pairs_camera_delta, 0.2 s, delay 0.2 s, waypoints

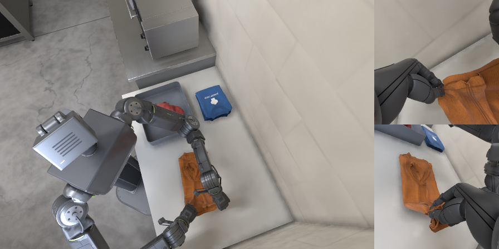R 3 415 990, 6 40 92, 55 -78 31, 0, tips 14 38 104, 19 49 106, 3 40 105, -11 38 102, -23 40 91. L 150 384 996, 6 41 91, -57 -74 37, 0, tips 13 -33 104, 19 -43 106, 3 -40 105, -10 -38 102, -23 -40 92. Base. Camera 1208, -5 -40 -92

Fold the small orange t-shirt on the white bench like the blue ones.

R: position x=-12 y=-62 z=-16 rotation rx=+2.0 ry=+1.0 rz=-0.3 grip=+1 thumb thumb_x=+7 thumb_y=+42 thumb_z=-36 index index_x=-3 index_y=-28 index_z=-15 middle middle_x=+2 middle_y=-13 middle_z=-8 ring ring_x=+0 ring_y=+0 ring_z=+1 little little_x=+0 little_y=+0 little_z=+0 | L: position x=-12 y=-62 z=-16 rotation rx=+1.2 ry=-0.4 rz=+0.3 grip=+1 thumb thumb_x=+8 thumb_y=-43 thumb_z=-34 index index_x=-5 index_y=+30 index_z=-19 middle middle_x=+2 middle_y=+13 middle_z=-8 ring ring_x=+0 ring_y=+0 ring_z=+0 | base forward=+0 left=-1 turn_left=-0.1
